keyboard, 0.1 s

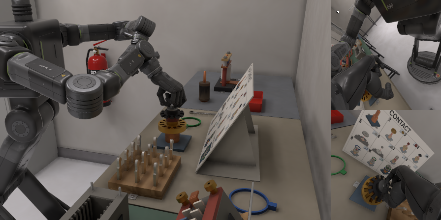R 19 390 1042, 0 100 1, 96 0 -29, 1, tips 17 34 106, 19 57 109, 7 44 68, -9 40 61, -21 40 55. L -156 327 1224, 0 100 0, 55 0 83, 29, tips 16 -16 107, 16 -78 108, 6 -43 74, -10 -40 66, -21 -39 59. Base. Camera 1430, 0 36 93, 100 1 0

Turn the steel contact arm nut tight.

R> e3 x1 thumb 0 -3 0 index -1 3 0
